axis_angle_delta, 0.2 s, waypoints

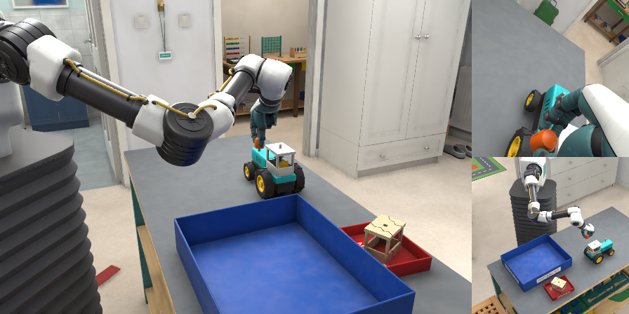R 482 -479 192, 0 0 -100, 83 56 0, 19, tips 16 30 124, 24 64 125, 6 64 125, -10 41 57, -21 41 52. Base. Camera -516 -861 561, 85 39 -37, 41 -91 -2

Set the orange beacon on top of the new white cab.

position: 2.8 -1.9 0.4; rotation: -0.04 0.06 1.00 7.0; gripper: 0.5; thumb: 0.2 1.9 -0.6; index: -0.2 -1.1 -0.3; middle: 0.0 -0.9 -0.3; ring: -0.1 0.1 -0.1; little: 0.0 0.0 0.0
base: 0.0 0.0 0.0
